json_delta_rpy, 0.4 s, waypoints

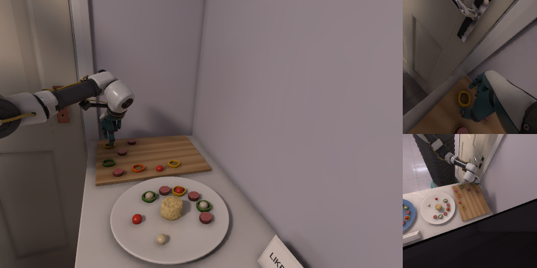R 569 -48 48, 0 0 -100, 26 97 0, 33, tips 15 14 124, 15 81 125, 7 43 74, -10 40 66, -21 39 59. Base. Camera 157 -765 432, 75 53 -39, 61 -79 11

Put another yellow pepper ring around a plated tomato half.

{"arm": {"position": {"x": -0.4, "y": 0.4, "z": -18.9}, "rotation": {"roll": 0.0, "pitch": -0.1, "yaw": 0.0}, "grip": 0.22, "thumb": {"thumb_x": 0.0, "thumb_y": 7.2, "thumb_z": 0.0}, "index": {"index_x": 0.0, "index_y": -9.1, "index_z": 0.0}, "middle": {"middle_x": 0.0, "middle_y": 0.0, "middle_z": 0.1}, "ring": {"ring_x": 0.0, "ring_y": 0.0, "ring_z": 0.9}, "little": {"little_x": 0.3, "little_y": -0.1, "little_z": 0.1}}, "base": {"forward": -0.1, "left": 0.0, "turn_left": 0.0}}
